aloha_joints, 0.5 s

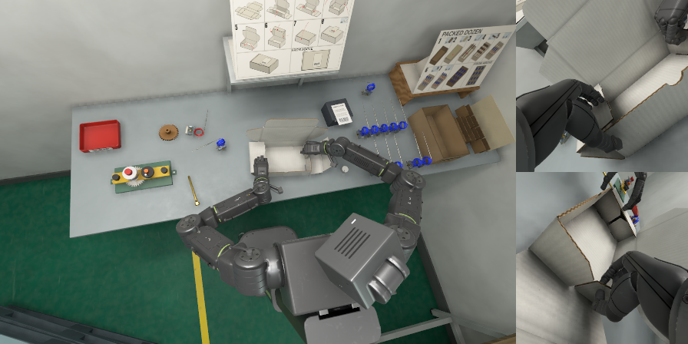R joints 52 49 -78 91 84 -36 -54, 520 -165 42, 26 -4 -96, 18 98 1, 0, tips 13 28 90, 16 43 92, 6 39 52, -8 36 47, -18 35 43. L joints 32 40 -74 119 -10 -66 77, 458 66 76, 31 -11 -94, -94 14 -32, 65, tips 13 -1 104, 18 -77 105, 3 -80 105, -11 -78 102, -23 -79 90. Torso joints 882. Base. Camera 142 246 1133, 27 -14 -95, -16 -98 9
[0.566, 0.695, -1.283, 2.085, -0.180, -1.156, 1.346, 0.81, 0.013, -0.001, 0.104, 0.018, -0.077, 0.105, 0.003, -0.080, 0.105, -0.011, -0.078, 0.102, -0.023, -0.079, 0.090, 0.904, 0.855, -1.357, 1.585, 1.464, -0.634, -0.940, 0.00, 0.013, 0.028, 0.090, 0.016, 0.043, 0.092, 0.006, 0.039, 0.052, -0.008, 0.036, 0.047, -0.018, 0.035, 0.043, 0.882, 0.000, 0.000, 0.000]

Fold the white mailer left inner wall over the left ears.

[0.570, 0.689, -1.285, 2.056, -0.138, -1.144, 1.341, 0.62, 0.013, -0.001, 0.104, 0.017, -0.078, 0.105, 0.002, -0.062, 0.106, -0.011, -0.078, 0.102, -0.023, -0.079, 0.090, 0.905, 0.847, -1.357, 1.570, 1.474, -0.638, -0.950, 0.30, 0.013, 0.012, 0.090, 0.013, 0.064, 0.091, 0.005, 0.036, 0.063, -0.008, 0.034, 0.052, -0.018, 0.033, 0.047, 0.881, 0.000, 0.000, 0.000]
